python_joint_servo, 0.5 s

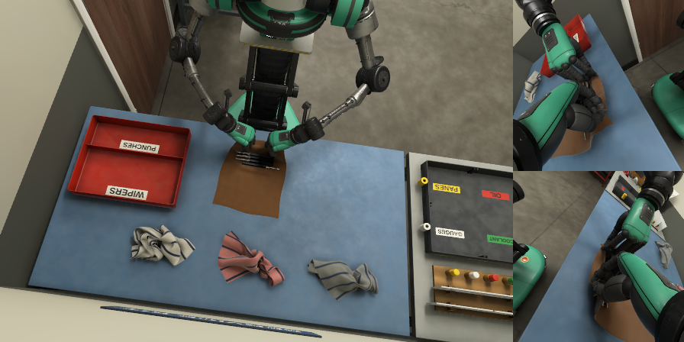R joints 23 26 -31 101 63 -82 -48, 407 -65 873, -5 0 -100, 10 100 0, 0, tips 16 47 121, 23 55 126, 4 53 124, -13 49 122, -28 51 109. L joints 32 35 -45 100 71 -72 -43, 409 60 871, -5 1 -100, -11 99 1, 0, tips 16 -47 121, 22 -60 125, 4 -57 124, -12 -55 121, -28 -57 109. Torso joints 330. Base. Camera 997 -25 2083, -36 2 -93, -13 99 7
right.servo_j([0.404, 0.457, -0.537, 1.765, 1.099, -1.430, -0.840])
right.gripper.move(0.000)
right.move_thumb(0.016, 0.047, 0.121)
right.move_index(0.023, 0.055, 0.126)
right.move_middle(0.004, 0.053, 0.124)
right.move_ring(-0.013, 0.049, 0.122)
right.move_little(-0.028, 0.051, 0.109)
left.servo_j([0.563, 0.607, -0.778, 1.752, 1.240, -1.253, -0.748])
left.gripper.move(0.000)
left.move_thumb(0.016, -0.047, 0.121)
left.move_index(0.022, -0.060, 0.125)
left.move_middle(0.004, -0.057, 0.124)
left.move_ring(-0.012, -0.055, 0.121)
left.move_little(-0.028, -0.057, 0.109)
torso.move(0.330)
base.move(0.000, 0.000, 0.000)

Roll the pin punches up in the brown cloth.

right.servo_j([0.526, 0.398, -0.544, 1.604, 1.149, -1.505, -0.847])
right.move_thumb(0.019, 0.068, 0.110)
right.move_index(0.020, 0.039, 0.119)
right.move_middle(0.005, 0.046, 0.121)
right.move_little(-0.027, 0.051, 0.109)
left.servo_j([0.660, 0.532, -0.775, 1.592, 1.311, -1.338, -0.781])
left.move_thumb(0.018, -0.066, 0.111)
left.move_index(0.020, -0.043, 0.119)
left.move_middle(0.004, -0.052, 0.122)
left.move_ring(-0.012, -0.054, 0.121)
left.move_little(-0.028, -0.056, 0.109)
